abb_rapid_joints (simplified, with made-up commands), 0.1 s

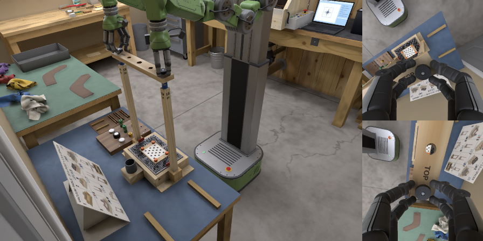R joints -8 67 34 15 69 -158 65, 681 -117 1263, 0 0 -100, 98 20 0, 27, tips 19 -22 147, 18 22 147, -18 21 147, -18 -21 147. L joints 1 66 43 5 62 -150 -61, 680 208 1263, 0 0 -100, 53 85 0, 26, tips 18 21 146, 18 -21 146, -18 -21 147, -18 21 146. Torso joints 822. Base. Camera 1172 916 1663, -50 -63 -60, -75 65 -6
T_ROB_R: MoveAbsJ [-7.7,67.2,34.3,15.1,68.8,-157.9,64.9], v10, fine, tool0;
T_ROB_R: g_MoveTo 27.2;
T_ROB_R: Set_thumb [18.6,-21.5,147.2];
T_ROB_R: Set_index [18.4,21.6,146.6];
T_ROB_R: Set_middle [-18.4,21.2,146.8];
T_ROB_R: Set_ring [-18.4,-21.5,146.9];
T_ROB_L: MoveAbsJ [1.1,65.7,42.6,5.5,62.3,-150.3,-61.1], v10, fine, tool0;
T_ROB_L: g_MoveTo 26.5;
T_ROB_L: Set_thumb [18.1,21.4,146.2];
T_ROB_L: Set_index [18.4,-21.1,146.5];
T_ROB_L: Set_middle [-18.4,-21.5,146.6];
T_ROB_L: Set_ring [-18.4,21.1,146.1];
Set_torso [822.4];
Set_base [0.0,0.0,0.0];

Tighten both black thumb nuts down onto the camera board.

T_ROB_R: MoveAbsJ [-7.6,67.2,32.6,17.7,71.7,-161.2,39.3], v150, fine, tool0;
T_ROB_R: g_MoveTo 26.8;
T_ROB_R: Set_thumb [18.6,-22.1,147.1];
T_ROB_R: Set_index [18.4,21.7,146.8];
T_ROB_R: Set_middle [-18.4,21.6,146.9];
T_ROB_R: Set_ring [-18.4,-22.0,146.8];
T_ROB_L: MoveAbsJ [1.0,67.1,44.4,0.0,57.8,-144.8,-36.9], v300, fine, tool0;
T_ROB_L: g_MoveTo 26.9;
T_ROB_L: Set_thumb [18.5,20.8,146.2];
T_ROB_L: Set_index [18.4,-21.2,146.4];
T_ROB_L: Set_middle [-18.4,-21.5,146.5];
T_ROB_L: Set_ring [-18.4,21.1,146.0];
Set_torso [825.7];
Set_base [-0.1,0.1,0.0];
